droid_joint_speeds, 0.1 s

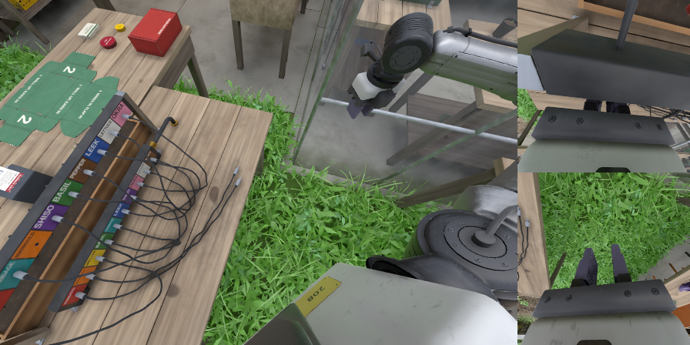R joints 59 95 -55 129 95 -92 55, 330 -450 333, 0 0 -100, -34 -94 0, 25. L joints 91 90 -106 98 87 -74 47, 388 602 207, 2 2 -100, 63 -78 0, 13. Torso joints 416. Base. Head -35 69. Camera 206 -32 739, 30 -21 -93, -57 -82 0

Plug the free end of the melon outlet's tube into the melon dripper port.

[0.00, 0.00, 0.00, 0.00, 0.00, 0.00, 0.00, 0.73, 0.00, -0.01, 0.00, -0.04, 0.01, 0.00, -0.03, 1.00, 0.000, 0.000, 0.000, 0.00, 0.00, 0.00]
